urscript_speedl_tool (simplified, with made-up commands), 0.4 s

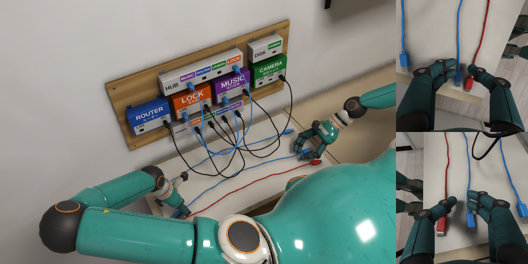R 269 940 780, -70 70 -16, -29 -6 96, 18, tips 0 -18 146, 12 17 147, -12 17 147. L -152 934 583, 22 95 21, 64 2 -77, 20, tips 0 19 146, 12 -18 147, -12 -18 147. Base. Camera 980, -8 71 70, 99 11 0

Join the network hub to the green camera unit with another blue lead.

right: speedl(in_tool([0.003, 0.011, -0.017, 0.02, -0.64, 0.01]), a=5)
right: rq_move(219)
right: set_thumb([0.000, 0.000, 0.000])
right: set_index([0.000, 0.000, 0.000])
right: set_middle([0.000, 0.000, 0.000])
left: speedl(in_tool([-0.019, -0.011, -0.020, 0.05, -0.71, 0.01]), a=5)
left: rq_move(214)
left: set_thumb([0.000, 0.000, 0.000])
left: set_index([0.000, 0.000, 0.000])
left: set_middle([0.000, 0.000, 0.000])
set_base([0.000, 0.000, 0.000])
